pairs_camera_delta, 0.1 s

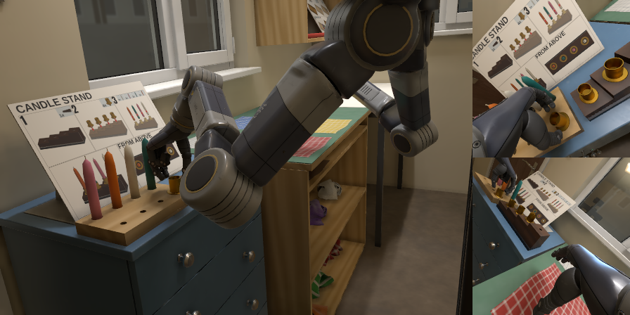R 156 -91 1232, -23 93 28, -97 -23 -6, 96, tips 15 -12 123, 21 106 124, 4 106 125, -13 107 122, -28 104 102. L -145 40 910, 8 96 28, 88 7 -48, 46, tips 15 -17 124, 24 -78 126, 6 -77 125, -10 -40 66, -22 -39 60. Base. Camera 1121, -8 -95 -29

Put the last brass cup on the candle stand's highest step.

R: position x=+0 y=+0 z=+0 | L: position x=+1 y=+1 z=+1 grip=-1 thumb thumb_x=+0 thumb_y=+0 thumb_z=+0 index index_x=+0 index_y=-1 index_z=-1 ring ring_x=+0 ring_y=+0 ring_z=-1 little little_x=+0 little_y=+0 little_z=+0 | base forward=+0 left=+0 turn_left=+0.0
